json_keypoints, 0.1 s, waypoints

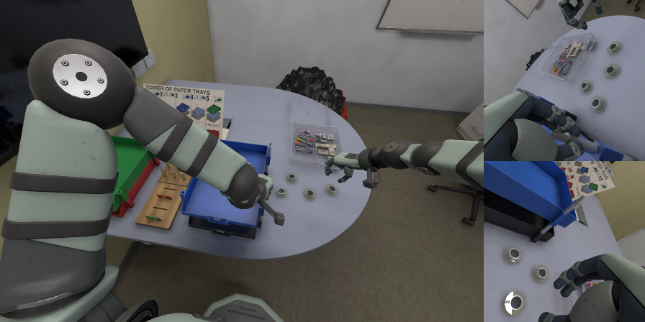R 563 -224 202, -1 0 -100, 67 74 0, 29, tips 13 18 104, 20 60 106, 6 60 105, -9 34 55. L 427 3 213, 4 -3 -100, -95 30 -4, 5, tips 13 -30 104, 20 -46 105, 5 -50 105, -9 -36 47. Base. Camera 132 13 707, 65 12 -75, 19 -98 0
{"right": {"points": [563.7, -224.1, 322.0, 546.6, -242.6, 202.1, 579.5, -205.9, 201.9], "thumb": [12.9, 18.5, 104.0], "index": [19.8, 60.4, 105.5], "middle": [5.6, 60.5, 105.0], "ring": [-8.6, 34.1, 55.3]}, "left": {"points": [423.0, 6.3, 333.2, 415.3, 7.0, 212.8, 439.4, -0.6, 213.8], "thumb": [12.7, -30.2, 103.9], "index": [20.0, -46.1, 105.1], "middle": [5.3, -49.9, 104.5], "ring": [-8.7, -36.4, 46.8]}, "base": [0.0, 0.0, 0.000]}

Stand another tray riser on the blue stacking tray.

{"right": {"points": [562.7, -223.4, 321.8, 547.1, -242.3, 201.8, 579.8, -205.0, 201.9], "thumb": [13.0, 18.7, 104.6], "index": [19.8, 60.6, 105.5], "middle": [5.6, 60.5, 105.1], "ring": [-8.6, 34.1, 55.4]}, "left": {"points": [423.1, 6.7, 324.1, 418.1, 6.6, 203.7, 437.2, 0.7, 204.6], "thumb": [14.5, -41.8, 100.1], "index": [18.5, -41.0, 102.8], "middle": [5.1, -44.0, 101.8], "ring": [-8.7, -36.4, 46.7]}, "base": [-0.2, -0.2, 0.000]}
